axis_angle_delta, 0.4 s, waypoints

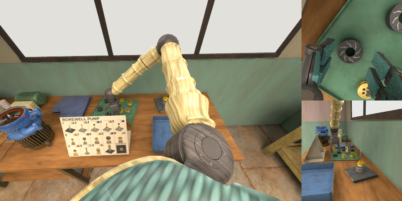R 672 -409 66, -1 0 -100, 77 -64 -1, 64. Base. Head -55 45. Camera 97 -68 848, 40 -58 -71, -82 -57 0

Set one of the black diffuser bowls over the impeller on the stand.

position: -0.2 0.3 -2.7; rotation: -0.95 0.28 -0.10 0.1; gripper: 6.1
base: 0.0 0.0 0.0
head: 0.1 0.0
